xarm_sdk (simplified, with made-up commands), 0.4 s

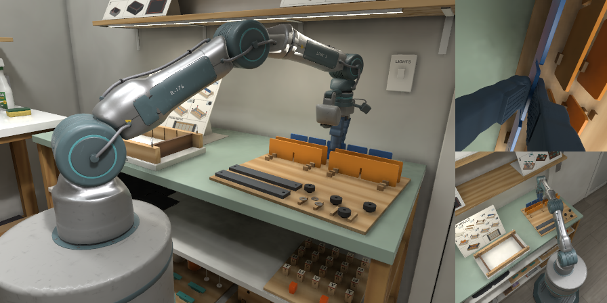R 607 -451 65, 0 0 -100, -94 34 0, 3. Base. Camera -437 -474 359, 89 34 -30, 35 -94 1
arm.set_servo_cartesian([606.8, -450.8, 65.4, 179.9, 0.2, -110.0])
arm.set_gripper_position(30)
base.move(0.0, 0.0, 0.0)

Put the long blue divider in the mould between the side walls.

arm.set_servo_cartesian([601.5, -429.8, 126.5, 179.8, 0.3, -110.0])
arm.set_gripper_position(2)
base.move(0.1, -0.1, 0.0)
